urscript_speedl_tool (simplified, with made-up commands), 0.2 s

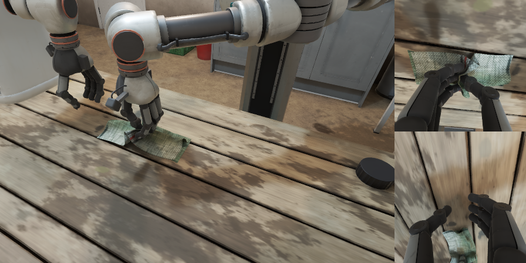R -306 353 582, 0 100 0, 50 0 87, 32, tips 0 -26 145, 23 24 147, 0 24 146, -23 24 147. L -126 365 471, 0 100 0, -92 0 40, 1, tips 0 8 145, 23 -2 145, 0 -11 148, -23 -2 145. Base. Camera 402, 1 62 78, 100 -2 0

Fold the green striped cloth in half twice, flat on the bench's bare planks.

right: speedl(in_tool([0.000, 0.000, 0.000, 0.00, 0.00, 0.00]), a=5)
right: rq_move(189)
right: set_thumb([0.000, 0.000, 0.000])
right: set_index([0.000, 0.000, 0.000])
right: set_middle([0.000, 0.000, 0.000])
right: set_ring([0.000, 0.000, 0.000])
left: speedl(in_tool([0.001, 0.000, -0.024, 0.00, 0.00, 0.00]), a=5)
left: rq_move(255)
left: set_thumb([0.000, 0.000, 0.000])
left: set_index([0.000, 0.000, 0.000])
left: set_middle([0.000, 0.000, 0.000])
left: set_ring([0.000, 0.000, 0.000])
set_base([0.000, 0.000, 0.00])
